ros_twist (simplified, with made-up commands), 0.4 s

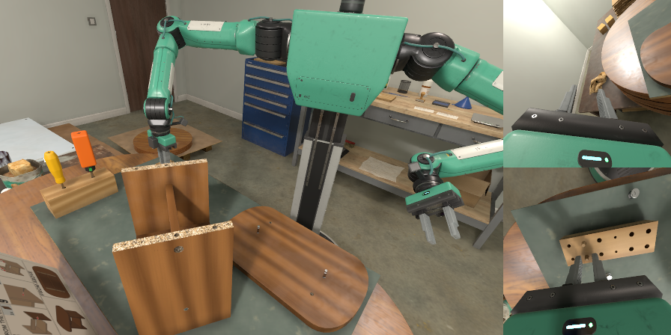R 377 -523 247, -1 1 -100, 32 95 0, 20. L 482 342 352, 94 17 -29, -13 -61 -78, 40. Base. Camera 1054 76 772, -80 -29 -53, -38 92 6

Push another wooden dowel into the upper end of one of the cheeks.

right_twist: {linear: {x: -0.002, y: 0.001, z: -0.009}, angular: {x: 0.00, y: 0.00, z: 0.00}}
right_gripper: {position: 0.000}
left_twist: {linear: {x: 0.000, y: 0.000, z: 0.000}, angular: {x: 0.00, y: 0.00, z: 0.00}}
left_gripper: {position: 0.040}
cmd_vel: {linear: {x: 0.000, y: 0.000}, angular: {z: 0.000}}
